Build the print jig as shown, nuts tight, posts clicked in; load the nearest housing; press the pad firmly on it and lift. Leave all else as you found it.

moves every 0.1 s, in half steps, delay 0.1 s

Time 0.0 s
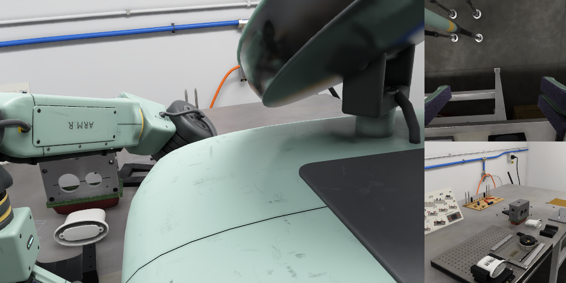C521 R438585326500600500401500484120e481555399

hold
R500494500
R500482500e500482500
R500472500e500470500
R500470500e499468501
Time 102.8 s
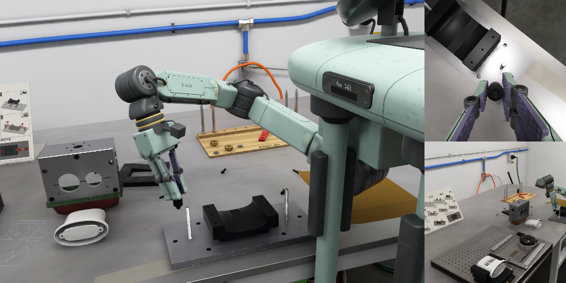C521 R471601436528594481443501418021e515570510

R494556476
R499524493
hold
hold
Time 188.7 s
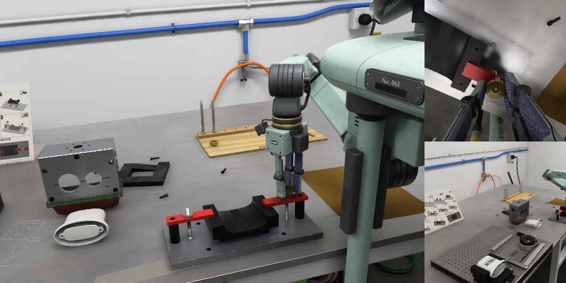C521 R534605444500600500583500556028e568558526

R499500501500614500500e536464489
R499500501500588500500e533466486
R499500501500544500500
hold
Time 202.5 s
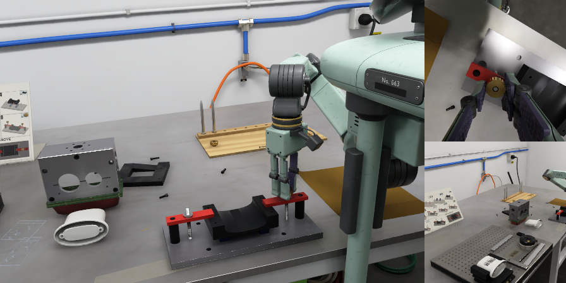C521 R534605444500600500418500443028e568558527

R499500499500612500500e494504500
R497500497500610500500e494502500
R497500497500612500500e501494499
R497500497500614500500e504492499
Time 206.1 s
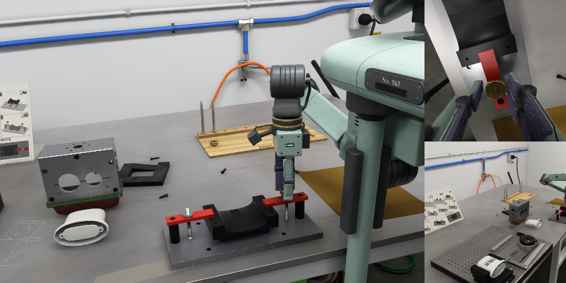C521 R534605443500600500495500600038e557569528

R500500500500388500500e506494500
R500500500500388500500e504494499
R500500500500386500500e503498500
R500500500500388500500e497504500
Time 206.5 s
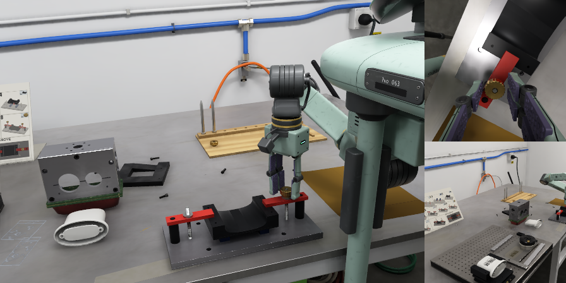C521 R534605443500600500425500566038e558568528

R500500500500386500500e497502500
R500500500500386500500e500500500
R500500500500388500500e503496500
R500500500500388500500e503496500
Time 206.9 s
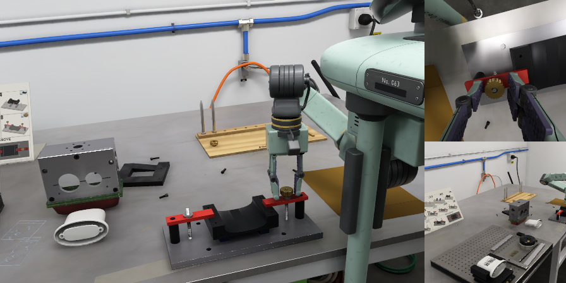C521 R534605443500600500400500490038e557568528

R500500500500388500500e503496500
R500500500500388500500e494506500
R500500500500386500500e494506500
R500500500500386500500e497502500
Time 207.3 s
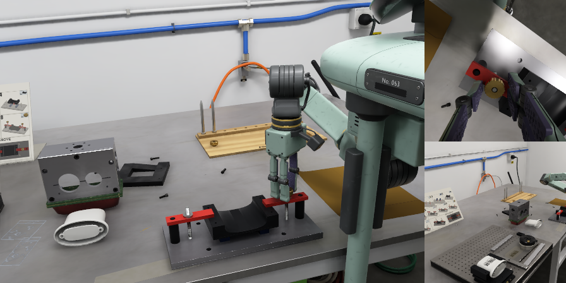C521 R534605443500600500438500422038e557568528

R500500500500386500500e503496500
R500500500500388500500e503496500
R500500500500388500500e506494500
R500500500500388500500e497502500
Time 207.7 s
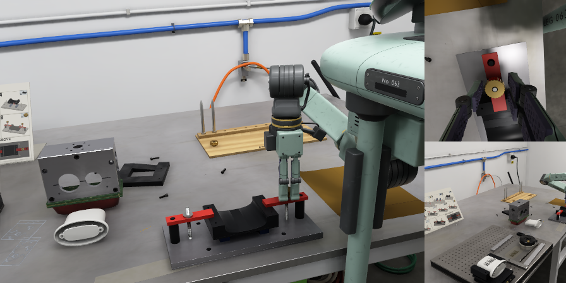C521 R534605443500600500514500401038e557568528

R500500500500394500500
R500500500500434500500e469534498
R500500500500474500500
hold
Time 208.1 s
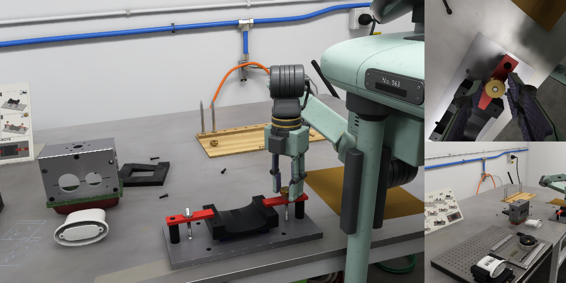C521 R534605443500600500574500433038e553573527

R500500500500500500483
hold
hold
hold
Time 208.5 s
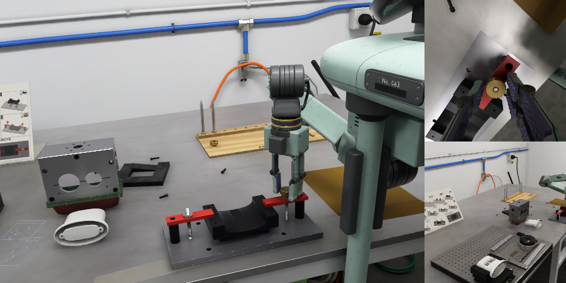C521 R534605444500600500575500434032e553573527

hold
hold
R500500500500508500500
R500500500500544500490
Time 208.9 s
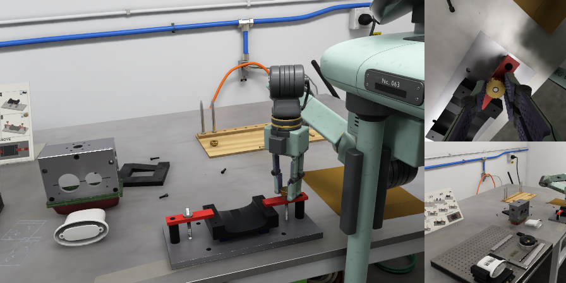C521 R534605444500600500575500434028e553573527

R500500500500586500500
R500500500501608501500e575420497
R500500500501614501500e563434495
R500500500500612500500e530468495
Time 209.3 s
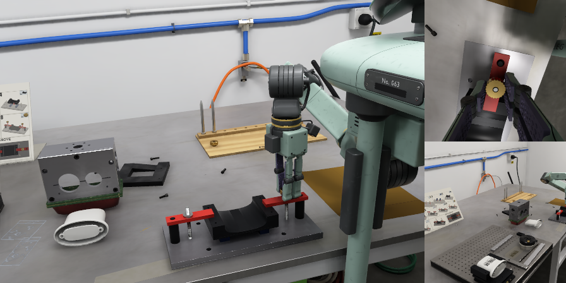C521 R534606444500600500533500406028e563563527

R500500500500610500500e514482495
R499500499500612500500e509488498
R499500499500614500500e501498499
R499500499500614500500e496502498
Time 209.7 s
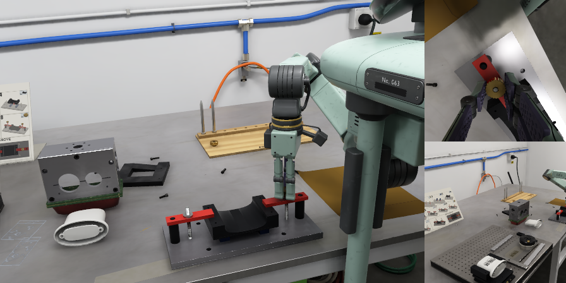C521 R534606444500600500455500411028e568557527

R499500499500612500500e496502498
R499500499500614500500e494502500
R499500499500614500500e494502500
R499500499500610500500e494504500
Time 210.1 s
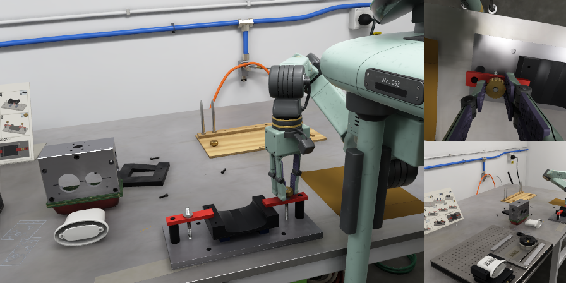C521 R535606444500600500404500473028e568558527

R499500499500612500500e494504500
R496500498500612500500e500496497
R496500498500612500500e506492497
R497500500500612500500e503496497
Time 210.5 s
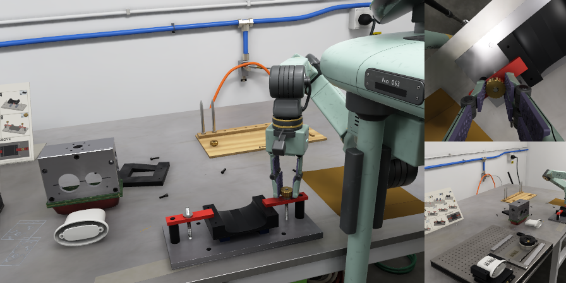C521 R535606444500600500414500551028e568558527

R497500500500612500500e499502501
R497500500500614500500e496504501
R497500500500612500500e496504501
R497500500500614500500e496504501
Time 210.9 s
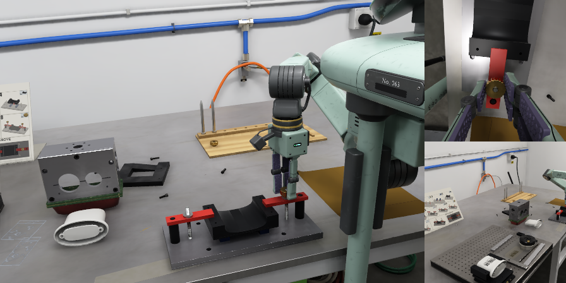C521 R535606444500600500477500597028e568557526

R497500500500614500500e496504501
R497500500500612500500e496504501
R499500501501614501500e497504503
R499500501501616501500e504496499
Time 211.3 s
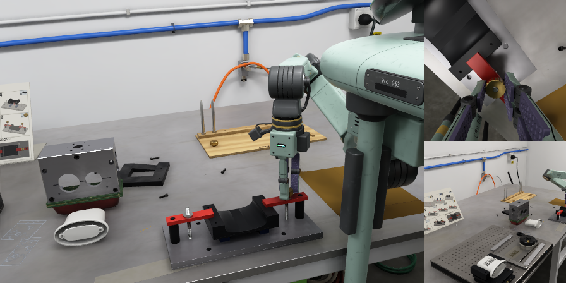C521 R535606443500600500554500584028e567558527

R499500501500612500500e524476494
R499500501499614501500e543458488
R499498499499608501500e536464489
R499498499500570500500
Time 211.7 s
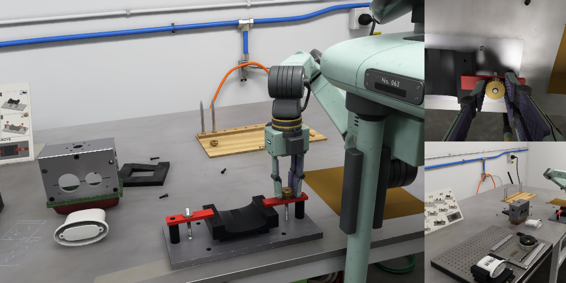C521 R534606444500600500598500518028e572554526

R500498500500530500500
Re500502500
hold
hold
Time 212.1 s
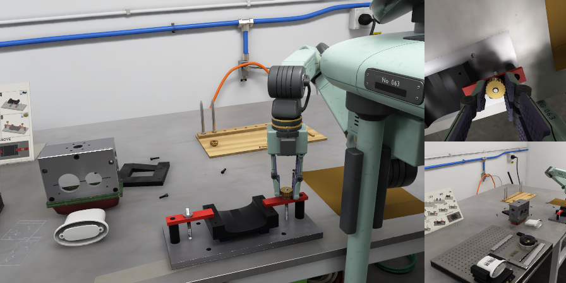C521 R534606444500600500599500488028e574551525

hold
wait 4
R500498500500500500510
hold
hold
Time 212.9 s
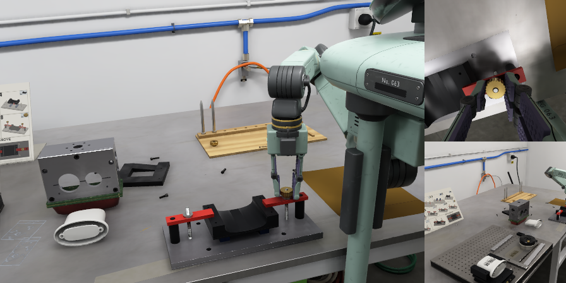C521 R534606444500600500599500488031e574551525

hold
R500500500500480500500
R500500500500444500500
R500500500500418500500e444556515
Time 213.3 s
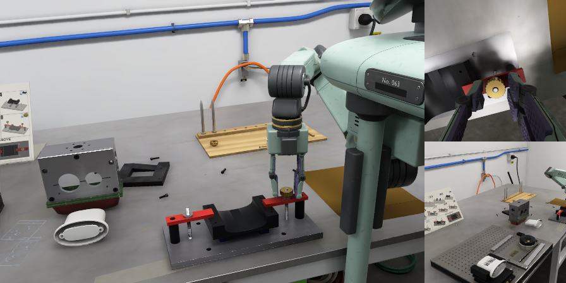C521 R534605444500600500600500498038e573552525

R499500499500408500500
R499500499500406500500e434566508
R500500500500406500500e449554503
R500500500500408500500e476526500
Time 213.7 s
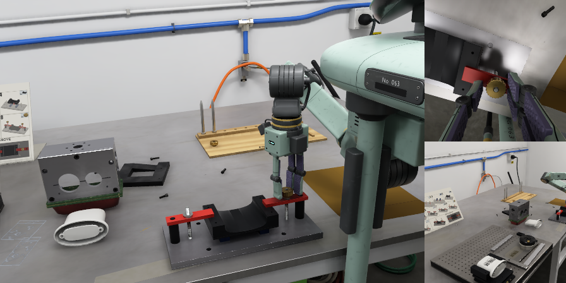C521 R534605443500600500580500560038e561565528

R500500500501410501500e492506500
R500500500501408501500e494504500
R500500500500408500500e497502500
R500500500500426500500e504496499
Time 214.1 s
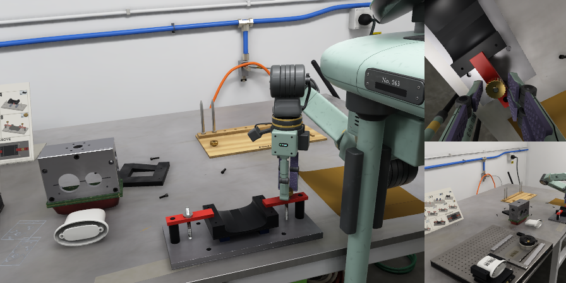C521 R534605443500600500527500596038e557569528

R500500500500462500500
hold
hold
R500500500500500500483
hold
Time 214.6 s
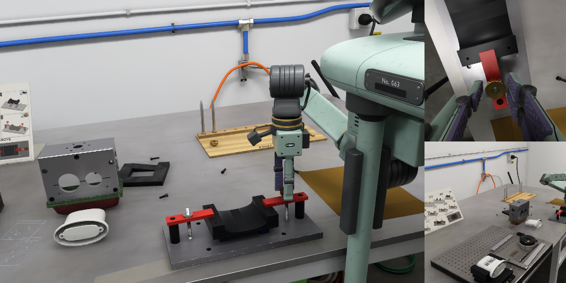C521 R534605444500600500502500600038e558568528

hold
hold
hold
hold
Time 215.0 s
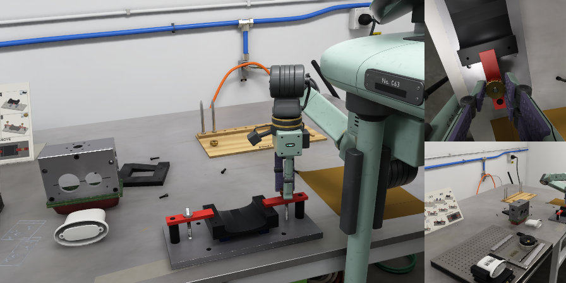C521 R534605443500600500502500600029e558568528

hold
R500500500500500500490
R500500500500526500500
R500500500500568500500
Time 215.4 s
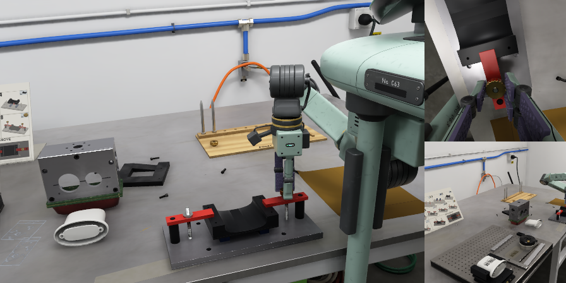C521 R534605443500600500503500600028e558568528

R500500500500602500500e567428491
R500498500500614500500e546450491
R499498499500616500500e517480495
R500498500500614500500e506494497
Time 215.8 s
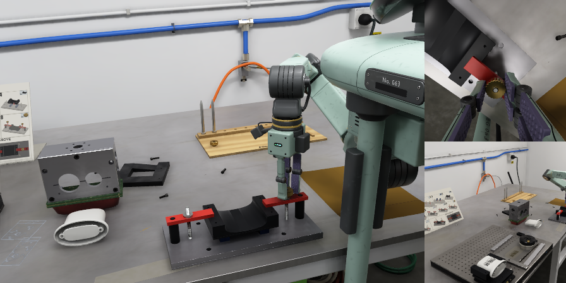C521 R534606444500600500568500574028e568558527

R499498499500614500500e527470492
R500498500500614500500e536462489
R500498500500590500500e527472492
R499500499500550500500
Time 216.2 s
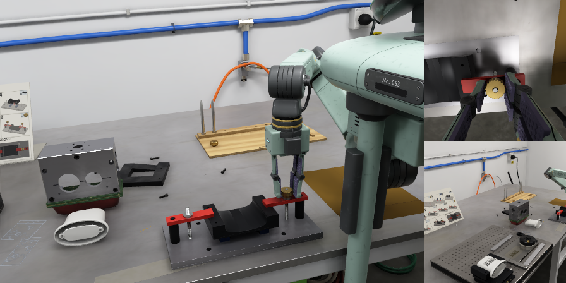C521 R534606444500600500600500504028e572553525

hold
hold
R500498500499502501514
hold
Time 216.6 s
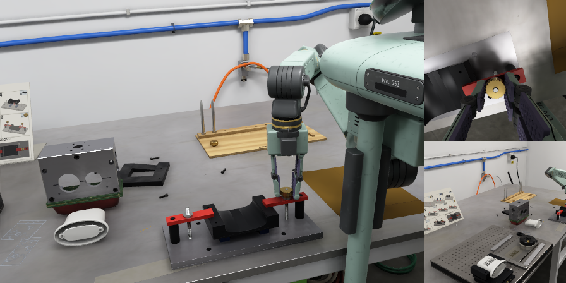C521 R534606444500600500600500492028e573551524

hold
hold
hold
hold
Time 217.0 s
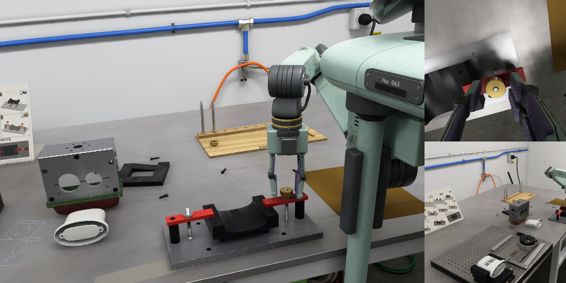C521 R534605444500600500600500491042e574551525

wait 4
R500502500
hold
hold
hold
R500482500
R498466507500498500500
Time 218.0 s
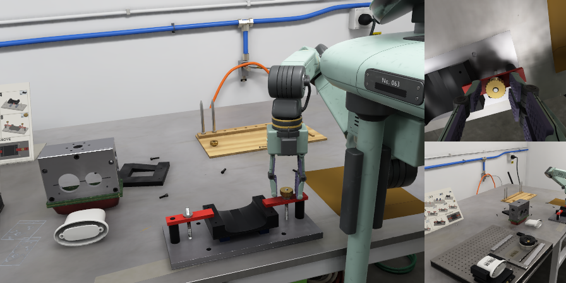C521 R534606444500600500600500491042e574552525

R488464535500492500500e510520515
R479474570501484499500e517550531
R469492600500476500500e526576541
R465506617500470500500e549572540
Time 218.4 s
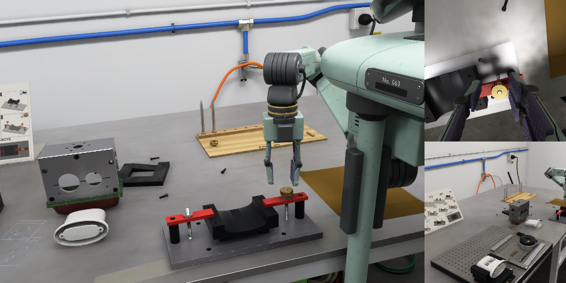C521 R532599450500600500600500496042e576556528

R463514621501470499500e566542526
R462516625503470500500e576518513
R462516628504470502500e571506504
R463516627501470501500e558502499
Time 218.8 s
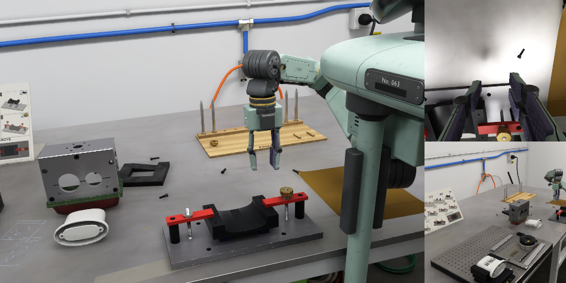C521 R525601475501600499598500518042e588567534

R462516628501468501500e543504500
R462516628504468502500e531494496
R462516625504470502500e516502499
R462516625501470501500e500510503
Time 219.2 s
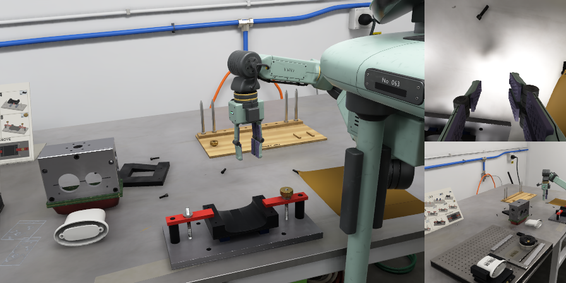C521 R517605502501600499592500539042e598568534

R462516625501470501500e494500500
R462516628504470502500e486502502
R462514628504468502500e470510505
R460516627503468500500e460522509
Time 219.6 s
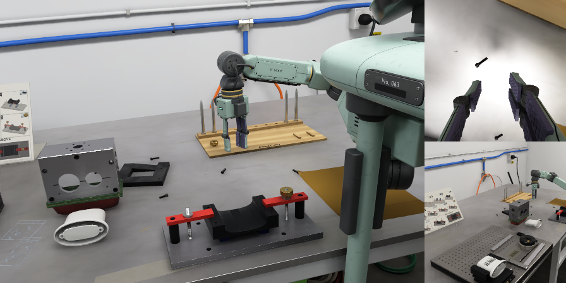C521 R509608527500600499582500557042e596569534

R460516627504470502500
R462516625503470503500
R462514625501470501500
R463516621503470500500
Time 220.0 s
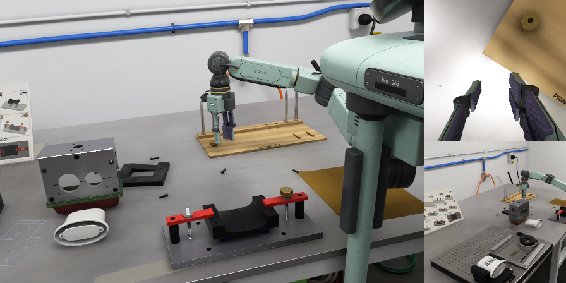C521 R501611554500600499567501574042e586573536

R466526606504476502500
R474534579504484502500
R486524547
hold
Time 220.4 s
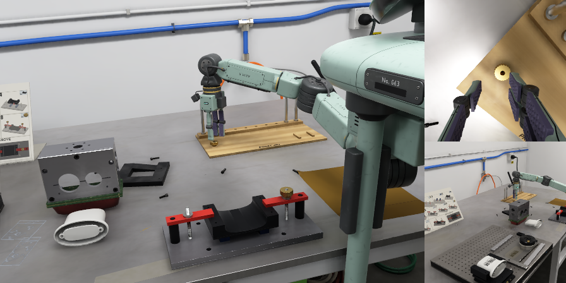C521 R495616575500600498554502584042e572576535

hold
hold
R499502501
hold
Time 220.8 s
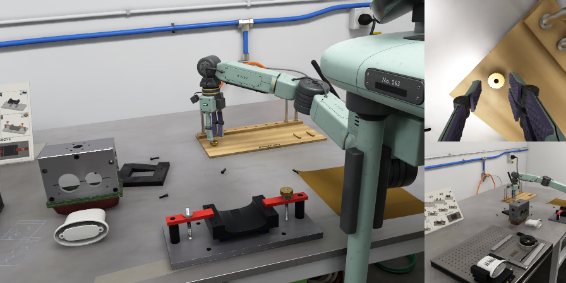C521 R494617577500600499553500585042e571577535

hold
R497500500
hold
hold
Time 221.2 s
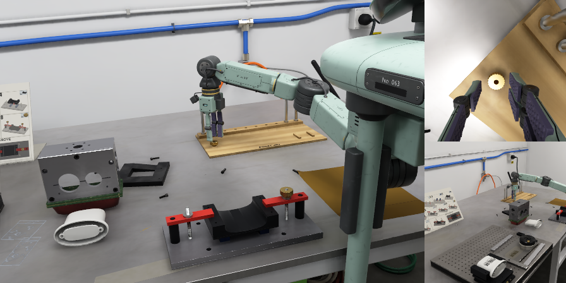C521 R494617577500600500553500585042e571577535

hold
R501522501
R501542504
R503538506
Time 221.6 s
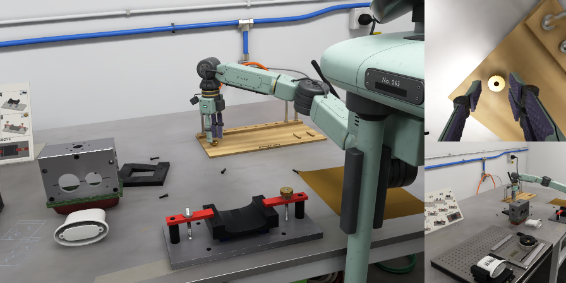C521 R494620578500600500553500585042e571577535

R501516501
hold
hold
hold
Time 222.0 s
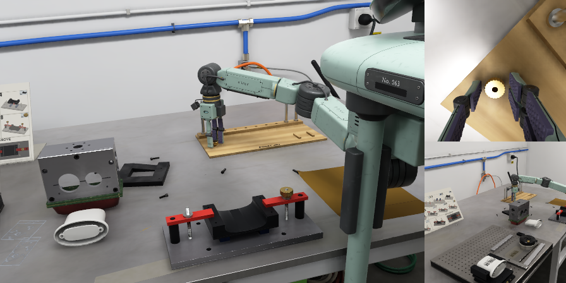C521 R494624578500600500553500585042e572580535

R499500501500498500478
hold
R500500500
hold
hold
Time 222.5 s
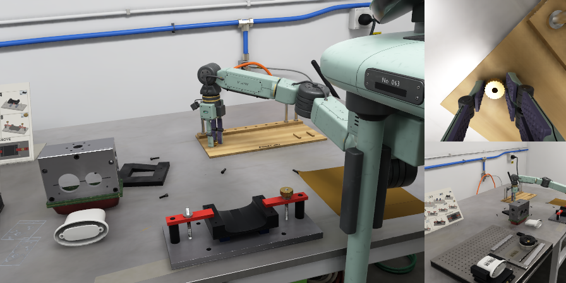C521 R494624578500600500552500585029e572580535

hold
hold
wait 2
R500500500500500500490
hold
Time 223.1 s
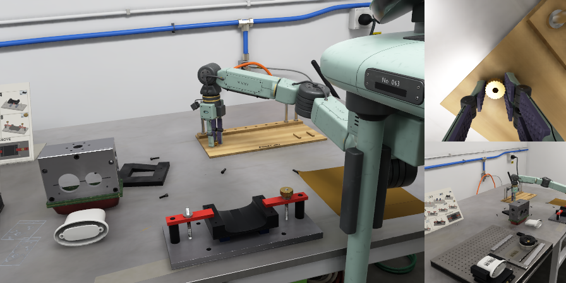C521 R494624578500600500552500585028e572580535

hold
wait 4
R501498499
hold
hold
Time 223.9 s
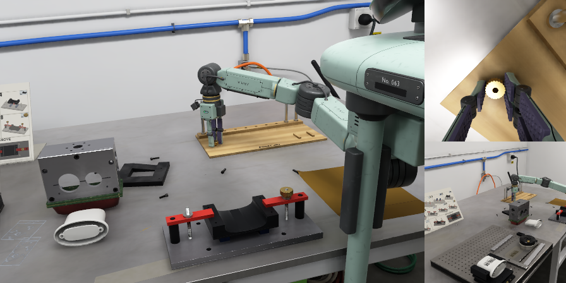C521 R494623578500600500552500585028e572580535

hold
R500484500
R500468494500498500500
R495460461500482500500
R490464423500464500500
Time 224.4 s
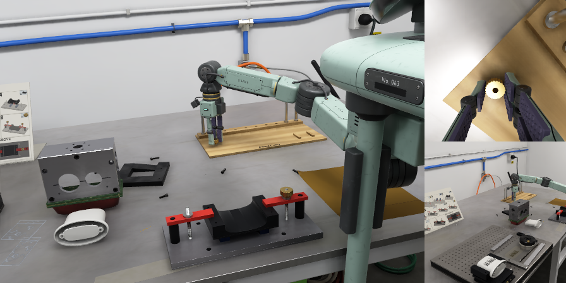C521 R494620578500600500552500586028e572578535

R486470392500450500500
R486472376500440500500e526470496
R485476366499436499500e517468492
R485476366499436499500
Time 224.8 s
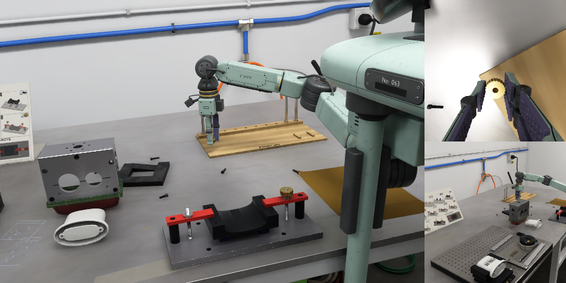C521 R492614558499600501521499598028e577574535

R484476365497436500500
R483476367496436498500
R484476365497434500500
R484476365499436499500
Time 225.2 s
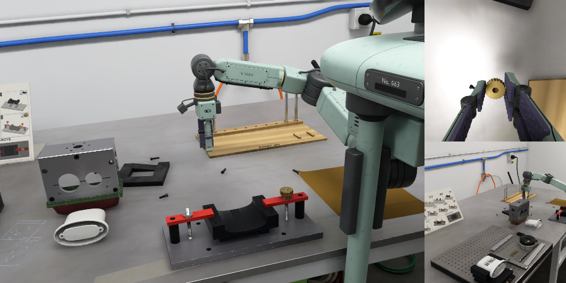C521 R489609530500600501476499597028e576570534

R484476365499436499500
R482476366499436499500
R483476367497436500500
R483476367497436500500
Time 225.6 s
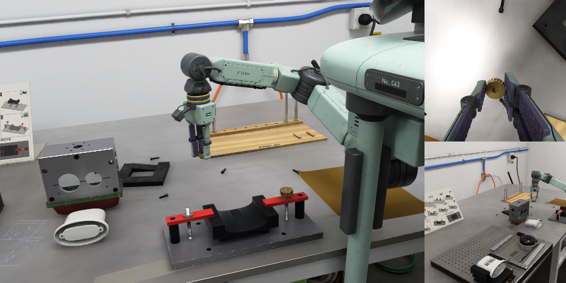C521 R485604502500600501435500576028e567567531

R482476366497436500500
R484478365500434500500
R484478365500436500500e415494453
R483478367499438501500
